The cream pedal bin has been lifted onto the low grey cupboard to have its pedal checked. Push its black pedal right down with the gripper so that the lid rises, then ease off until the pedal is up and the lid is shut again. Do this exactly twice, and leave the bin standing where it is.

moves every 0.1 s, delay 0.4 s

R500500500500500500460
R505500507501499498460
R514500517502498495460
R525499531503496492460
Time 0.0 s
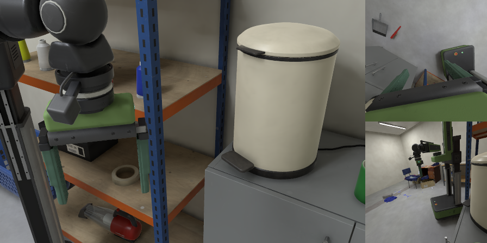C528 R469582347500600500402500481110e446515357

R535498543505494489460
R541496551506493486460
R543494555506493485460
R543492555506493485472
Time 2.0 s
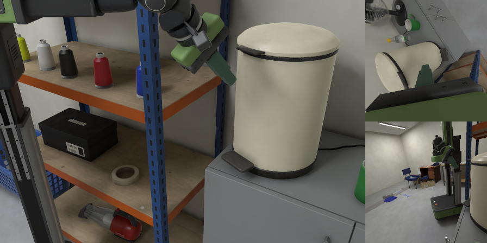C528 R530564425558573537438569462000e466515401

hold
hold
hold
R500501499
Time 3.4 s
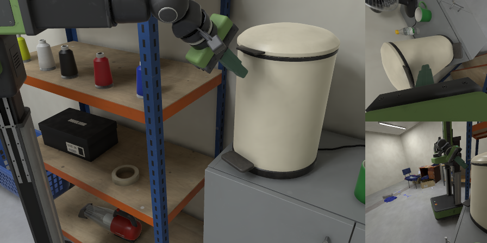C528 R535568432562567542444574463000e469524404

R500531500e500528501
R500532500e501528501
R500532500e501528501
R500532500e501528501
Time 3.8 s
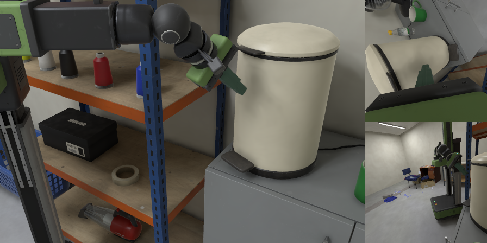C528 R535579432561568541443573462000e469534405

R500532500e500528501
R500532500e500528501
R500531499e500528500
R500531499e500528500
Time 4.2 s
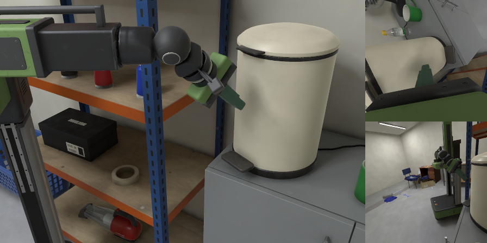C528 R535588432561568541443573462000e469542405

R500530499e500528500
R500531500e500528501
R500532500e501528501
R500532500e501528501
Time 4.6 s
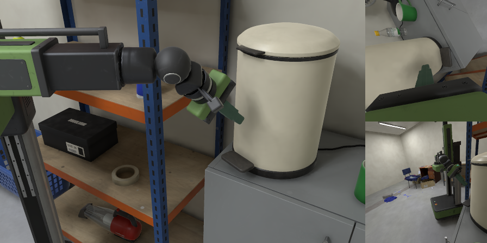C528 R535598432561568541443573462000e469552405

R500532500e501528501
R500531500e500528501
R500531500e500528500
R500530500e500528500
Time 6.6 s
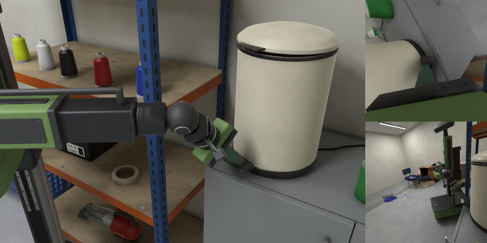C528 R538631434557573538439568459000e475582408

R501510502497500506500
R501506502
hold
hold
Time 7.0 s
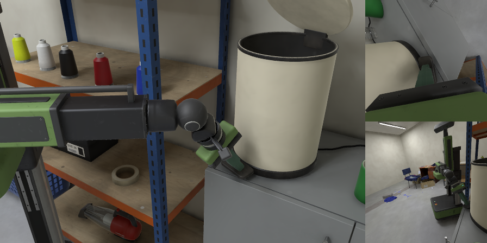C528 R538636434549581532433559455000e480582412

R500499501501499499500
R500496501502499497500
R500493501503500495500
R500491501504500495500
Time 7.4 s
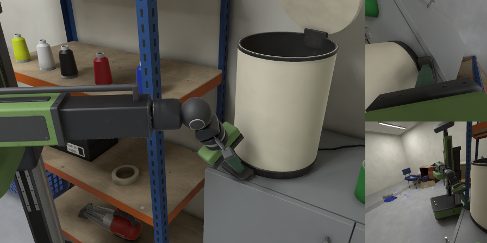C528 R538637434547582531431557454000e482582412

R500490501504500495500
R500490500504500495500
R500491500503500495500
R500491499503500495500
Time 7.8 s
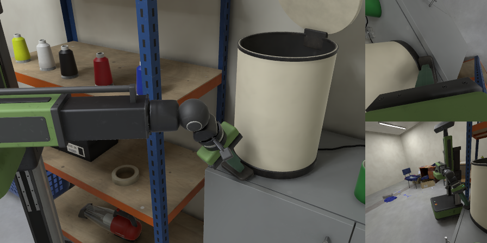C528 R538635434551579534434561456000e479582411

R500492499503500496500
R500492499503500496500
R500493500503500496500
R500493500
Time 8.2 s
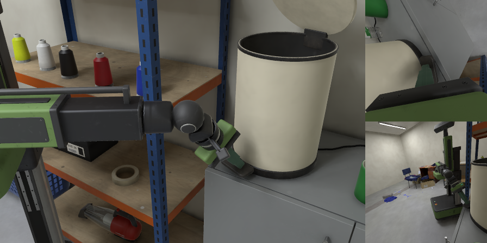C528 R538632434555575537438566458000e476582409

R500493500502500497500
R500494500502500497500
R499494500502500497500
R499495500
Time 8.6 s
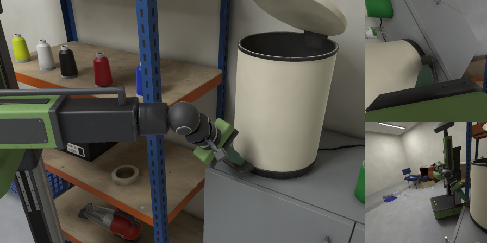C528 R538630434558571539441570461000e474582408

R500496500501500498500
hold
hold
hold
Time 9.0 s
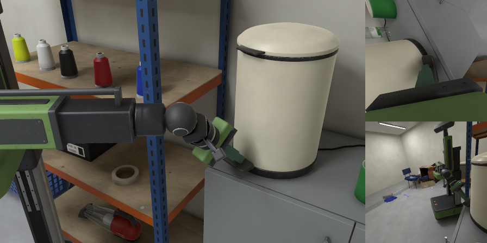C528 R538628434561568541443573462000e473582407

R500506500498500503500
R500512500496500506500
R500517500494500509500
R500519500493500510500
R500522500493500511500
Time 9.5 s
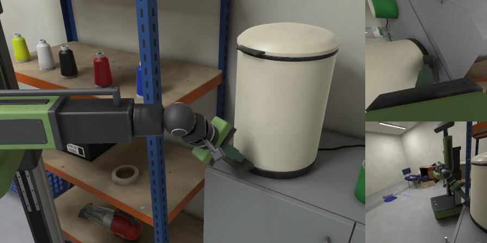C528 R538627434562567541444574462000e472582407

R500522500493500512500
R500518500494500510500
R500514500495499508500
R499509499
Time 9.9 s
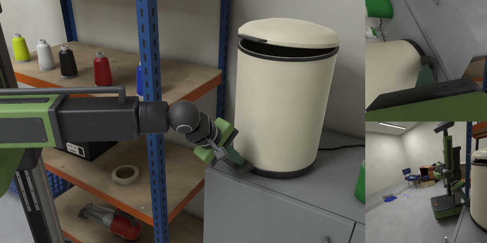C528 R538632434556575536438567458000e477582410

R499505499
R499503499499500502500
hold
hold
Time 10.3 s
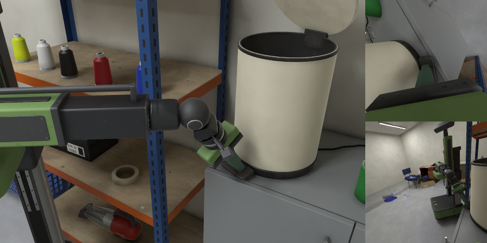C528 R539637435548582532432558455000e482582412

hold
R499498499501500499500
R499493498503500496500
R498488499505500493500
R499484499506500492500
R499483500506500491500
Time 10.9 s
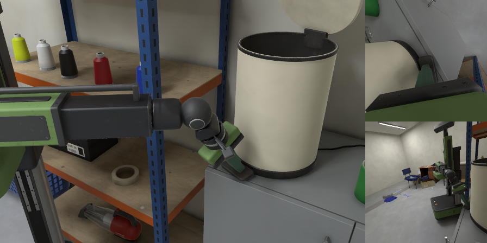C528 R539637435548582531432557454000e481582412

R500483499506500491500
R498483498506500492500
R495484496505500492500
R488487491504500494500
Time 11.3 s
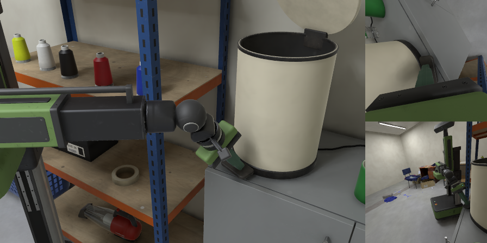C528 R538633434554576536437565458000e476582409

R481490488503500495500
R483493489
hold
hold
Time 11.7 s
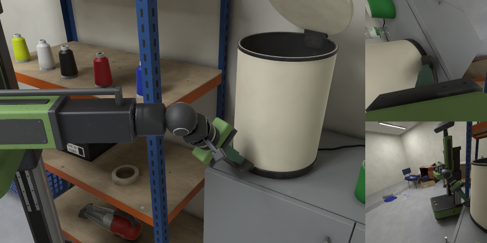C528 R537628434561568541444573462000e470582406

R500500500
hold
hold
R495500490500501500540
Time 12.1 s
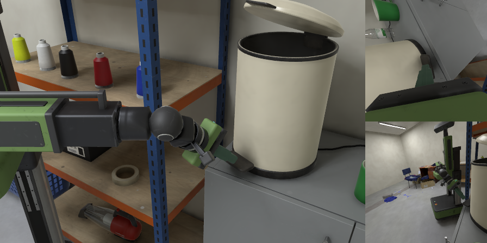C528 R532626430564565542446576464000e465582403

R489500478500503500540
R481500464500505500540
R475500455500507500540
R471500451500508500540
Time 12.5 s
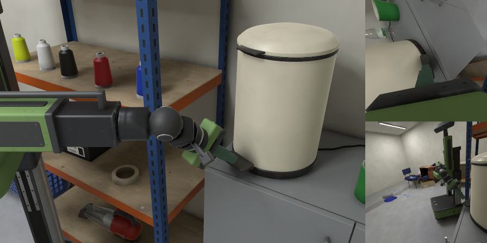C528 R532626430563565542446576464000e465582403

R468500450500509500540
R467500452500509500540
R467500454500508500536
R470501460500507500500
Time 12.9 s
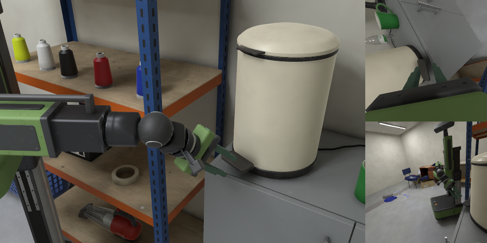C528 R526626418566565538444576467052e455582394

R476501468500506501500
R486501481
R494501491
hold
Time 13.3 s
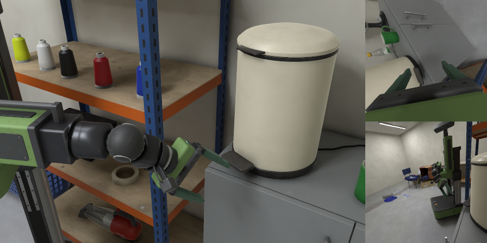C528 R515625402570564532442577473109e442582385

hold
hold
hold
hold
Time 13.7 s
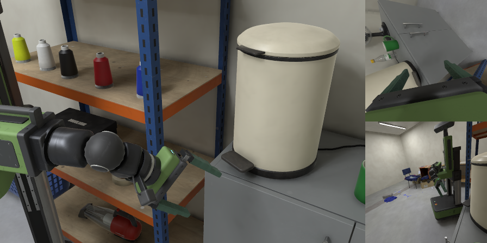C528 R510626396570565529440576476110e438582382

hold
hold
hold
hold
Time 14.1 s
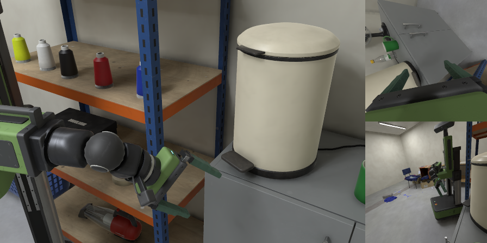C528 R510626396570565529440576476110e438582382

hold
hold
hold
hold
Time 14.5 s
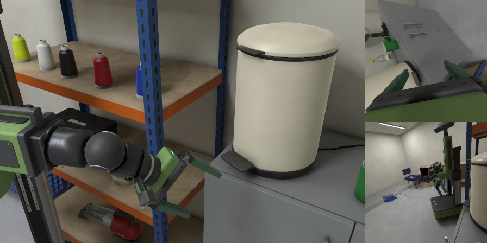C528 R510626396570565529440576476110e438582382

done
